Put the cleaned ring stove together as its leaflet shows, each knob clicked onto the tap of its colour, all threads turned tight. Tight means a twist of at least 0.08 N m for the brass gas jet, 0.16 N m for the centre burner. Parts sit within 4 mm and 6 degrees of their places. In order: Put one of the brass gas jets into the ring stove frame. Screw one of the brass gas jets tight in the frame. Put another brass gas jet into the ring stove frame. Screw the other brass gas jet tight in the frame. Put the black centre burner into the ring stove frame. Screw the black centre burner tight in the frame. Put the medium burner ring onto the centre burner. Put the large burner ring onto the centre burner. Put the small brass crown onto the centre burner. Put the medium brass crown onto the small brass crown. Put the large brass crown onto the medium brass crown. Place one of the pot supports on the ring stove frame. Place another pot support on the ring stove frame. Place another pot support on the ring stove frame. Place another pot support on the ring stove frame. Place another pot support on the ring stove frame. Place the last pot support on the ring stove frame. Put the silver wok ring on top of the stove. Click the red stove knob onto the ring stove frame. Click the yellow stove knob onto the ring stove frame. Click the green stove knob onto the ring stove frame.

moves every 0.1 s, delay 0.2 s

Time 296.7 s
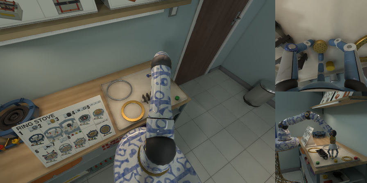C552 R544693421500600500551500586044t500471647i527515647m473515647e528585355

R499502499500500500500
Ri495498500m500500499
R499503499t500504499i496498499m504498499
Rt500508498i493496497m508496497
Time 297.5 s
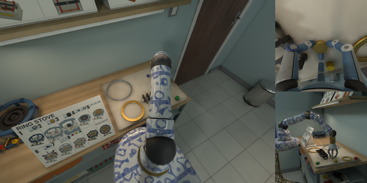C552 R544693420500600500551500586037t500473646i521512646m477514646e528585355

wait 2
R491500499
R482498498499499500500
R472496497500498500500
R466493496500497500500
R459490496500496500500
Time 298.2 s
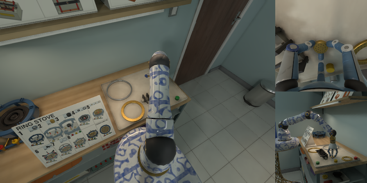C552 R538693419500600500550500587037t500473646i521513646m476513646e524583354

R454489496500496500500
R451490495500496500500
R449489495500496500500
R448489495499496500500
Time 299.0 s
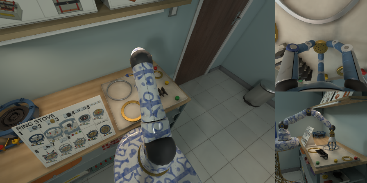C552 R498685415501600500540500592037t500473646i521513646m476513646e503575349

R471493498500497500500
R478495498
R485497498
R492498499
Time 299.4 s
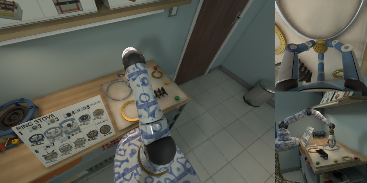C552 R486682414501600500536500593037t500473646i521513646m476513646e497575347

hold
R500499500500499501500
hold
R500499500500500500500
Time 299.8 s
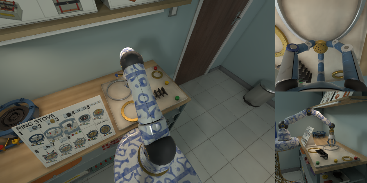C552 R483682414500600500535500594037t500473646i521513646m476513646e496575347

R500500500
hold
hold
hold
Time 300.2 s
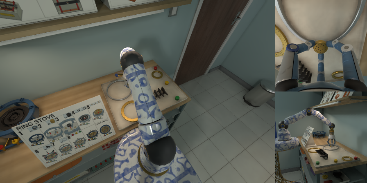C552 R483682414500600500535500594037t500473646i521513646m476513646e496575347

Ri489496496m512494495 B500501500
B500504500
B500510500
B500516500
B501521500
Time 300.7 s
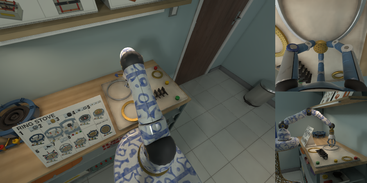C552 R483682414500600500535500593037t500473646i521514646m476513646e496575346

B501526500
B501531500
B501536500
B501540500
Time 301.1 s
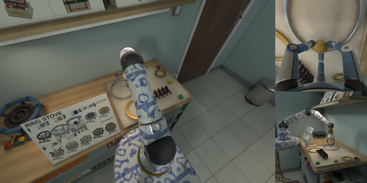C552 R483682414500600500535500594037t500473646i521514646m476513646e496575346

B501544500
Ri490494496m513495496 B501548500
B501552500
B501555501
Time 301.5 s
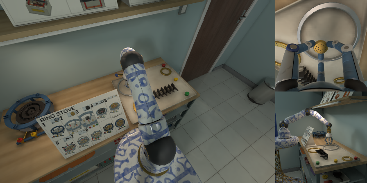C552 R483682414500600500535500593037t500473646i521514646m476514646e496575347

B502558501
B502559500
B502561500
B501563500
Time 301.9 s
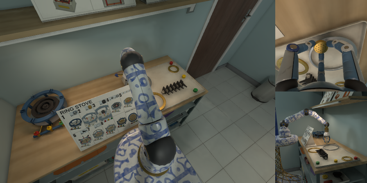C552 R483682414500600500535500594037t500473646i521513646m477514647e496575347

B502564500
B502564500
B502564500
Ri489496496m512493495 B501563500
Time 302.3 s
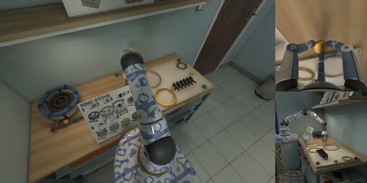C552 R483682414500600500535500594037t500473646i521513646m477514647e496575347

B501562500
B502560501
B502558501
B501555500
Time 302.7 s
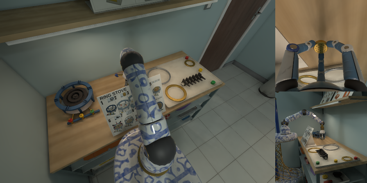C552 R483682414500600500535500593037t500473646i521514646m477514647e496575347

B501552500
B501549500
B502546500
B501542500
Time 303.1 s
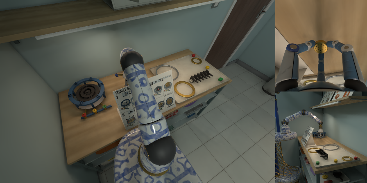C552 R483682414500600500535500594037t500473646i521514646m477514647e496575347

B501537500
B501532500
B501527500
Rm513495495 B500522500
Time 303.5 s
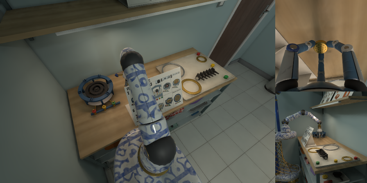C552 R483682414500600500535500594037t500473646i521514646m477514647e496575347

B500516500
B500511500
hold
hold
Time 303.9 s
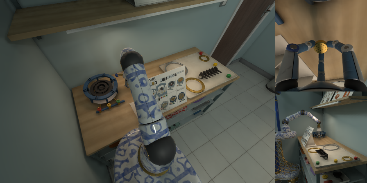C552 R483682414500600500535500594037t500473646i521514646m477514647e496575347

hold
hold
hold
R500490500
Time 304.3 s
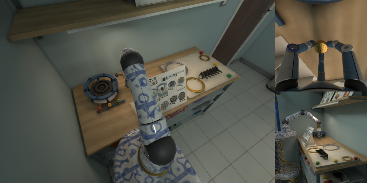C552 R483682414500600500535500594037t500473646i521514646m477514647e496575347

R500481500
R495472499
R488469498
R474471496
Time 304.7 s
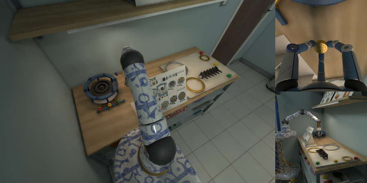C552 R483675414500600500536500593037t500473646i521514646m477514647e496571345

R461476494
R452482492
R449486492
R447490492
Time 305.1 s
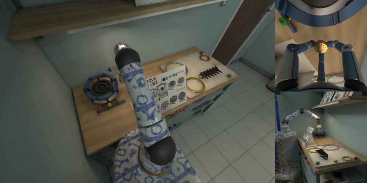C552 R468665411500600500536500593037t500473646i521514646m477514647e490569340

R447492492
R446493492
R447495492
R451500492
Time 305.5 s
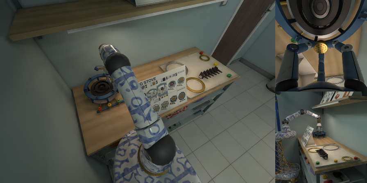C552 R446661408500600500536500593037t500473646i521514646m477514647e480574338

R457507493
R471516496
R485521498
R495520500
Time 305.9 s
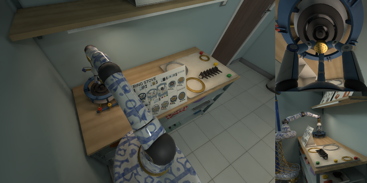C552 R429664405501600500536500593037t500473646i521514646m477514647e473585338

R499515500
R500508500501500500500
hold
hold
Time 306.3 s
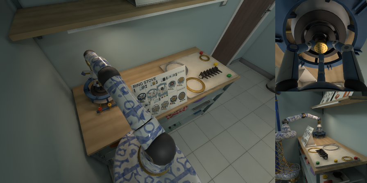C552 R427671405500600500536500593037t500473646i521514646m477514647e471589339

hold
R500500499m513493495
R500501498
R499501498
R499502499
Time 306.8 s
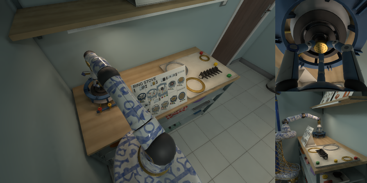C552 R427671405500600500536499593037t500473646i521514646m477514647e471589339

R500503499
R501504500
R500504500
R500505500
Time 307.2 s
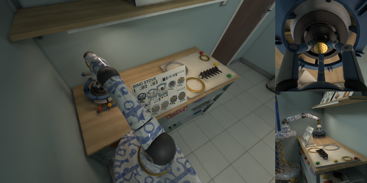C552 R427672404500600500536499593037t500473646i521514646m477514647e471589339

R500505500
R501505500
R500504500
R500504500
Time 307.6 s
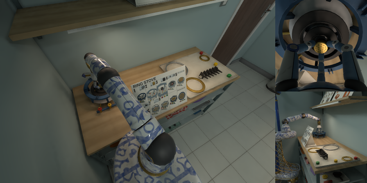C552 R427675404500600500536499593037t500473646i521514646m477514647e471590339

R500505500
R500505500
R500499500t501506498i490496496m513494494
hold
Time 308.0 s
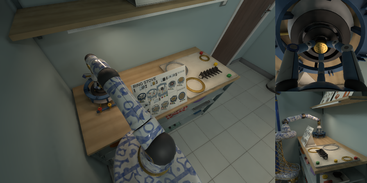C552 R427676405500600501536499593036t500474646i521514646m477514646e470591339

hold
hold
Ri489495496
hold
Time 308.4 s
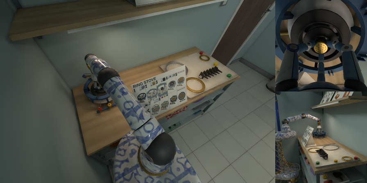C552 R427676404500600500536499593036t500473646i521514646m477514646e471591339

R500499499
R500496499500500501500
R500494500
R500493500i488494495
R500494500
R500496500
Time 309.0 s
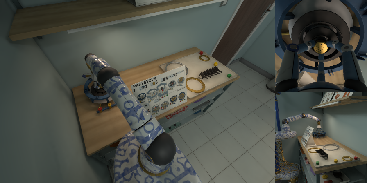C552 R427674404499600500536500593037t500473646i521514646m477514646e471589339

R501497500
hold
hold
R500499500
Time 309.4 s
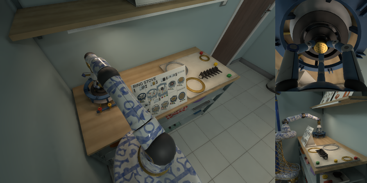C552 R427673404499600500536500593037t500473646i521514646m477514646e471589339

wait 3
R500500500
R500501500500500499500
R500502499
R500502499
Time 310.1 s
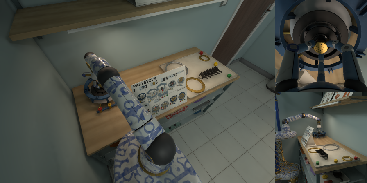C552 R427673404500600500536500593037t500473646i521514646m477514646e471589339

R500503500
R500504500
R500505500
R500505500
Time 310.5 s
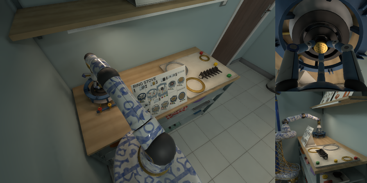C552 R427675404500600500536500593037t500473646i521514646m477514646e471590339

R500505500
R500505500t501506498i489496496
R500499500
hold
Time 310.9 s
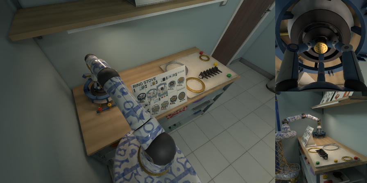C552 R427676404500600501536499593036t500474646i521513646m477514646e470591339

hold
hold
hold
hold
R500499499t500503499i495498498m507497498
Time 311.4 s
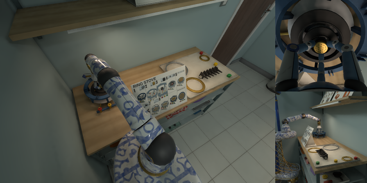C552 R427676404500600500536500593036t500473646i521514646m477514646e471591339

Rt500500499i499500500m501500500
R500498500500501500500t500499500i501500500m499500500
R500498500t500498500i501501500m499500500
R500498500t500497500i502501499m499501499
R500497500i502501500m498501500
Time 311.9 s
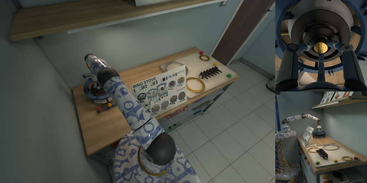C552 R427675404500600500536500593039t500472646i522515647m476515646e471590339

R500494500500501500500t500497500
R500491500i503501500
R500487500
R500486500i503500500m499500500
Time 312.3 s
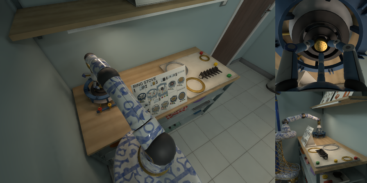C552 R427673404500600500537499593044t500469646i524516646m474515646e471589339

R500490500
hold
hold
hold
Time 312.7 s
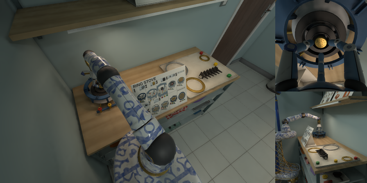C552 R427669404500600500537499593046t500469646i527515646m473516646e471588338

R511495504t500493500i506503500m494503500
R522490508t500488500i511506500m489506500
R528487510t500483500i515509500m485509500
R527487509t500482500i516510500m484510500
R521490508t500482501i516510500m483510500
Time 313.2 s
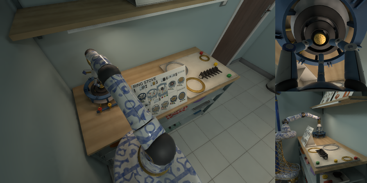C552 R433667406500600500537499593062t500461646i533519647m467519646e474583339

R516493506t500482501i516510500m483510500
R508496503t500486500i513507500m487507500
R503498501
hold
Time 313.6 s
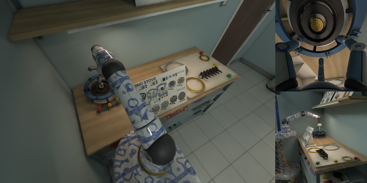C552 R441663409500600500537499593107t500438647i552531647m447531647e478580340

hold
hold
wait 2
B500498500
B500494500
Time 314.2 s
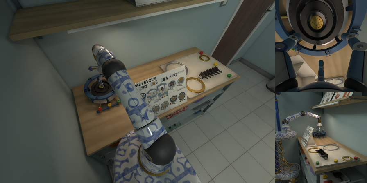C552 R441663410500600500537499593118t500433646i558533647m442533647e478580340

B500490500
B500485500
B500481500
B500477500
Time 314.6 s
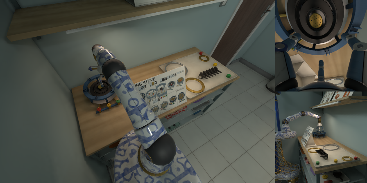C552 R441663410500600500537499593118t500433646i558533647m442533647e479580340

B500472500
B500468500
B500464500
B500461500
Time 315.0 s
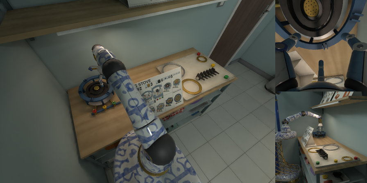C552 R441663410501600500537499593118t500433646i558533647m442533647e480580341

B500457501
B500454500
B500450500
B500447500
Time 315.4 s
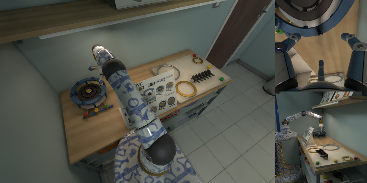C552 R441663410501600500537499593118t500433646i558533647m442533647e481580341

B500443501
B500441500
B500439500
B500437500
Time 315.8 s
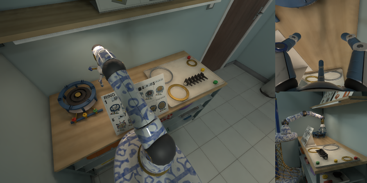C552 R441663410500600500537499593118t500433646i558533647m442533647e481580341

B500435501
B500433500
B500432500
B500430500
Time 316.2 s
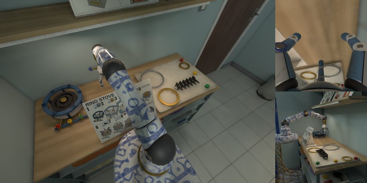C552 R441663410500600500537499593118t500433646i558533647m442533647e481580341

B500430501
B500430501
B500430500
B501429500
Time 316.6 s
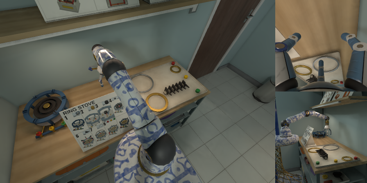C552 R441663410500600500537499593118t500433646i558533647m442533647e481580341

B501430500
B500430500
B499431500
B500432501
